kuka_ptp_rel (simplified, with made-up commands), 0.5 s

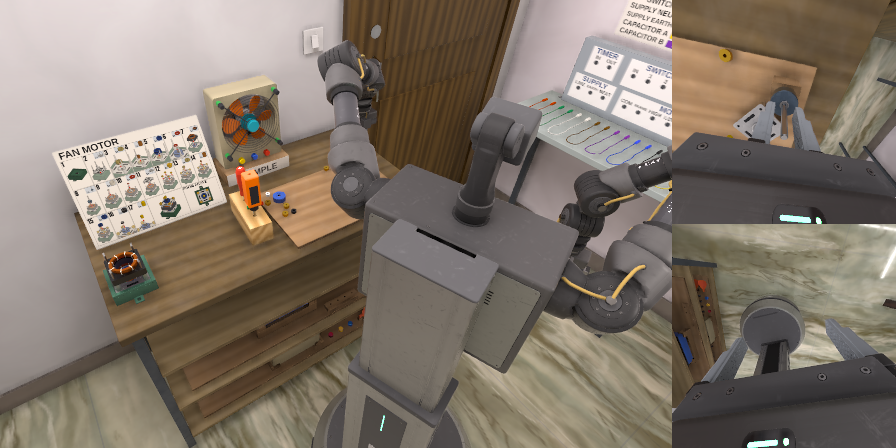R joints 127 15 -134 144 -43 0 -156, 342 -180 914, 0 0 -100, 0 -100 0, 110. L joints -53 141 11 73 -44 41 9, 561 567 940, 0 0 -100, 93 -37 0, 26. Torso joints 676. Base. Camera -587 -133 1762, 61 42 -67, 58 -81 2

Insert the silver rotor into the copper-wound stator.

L: PTP_REL {A1 -1.63, A2 -0.47, A3 0.56, A4 0.04, A5 0.99, A6 -1.22, A7 0.52}
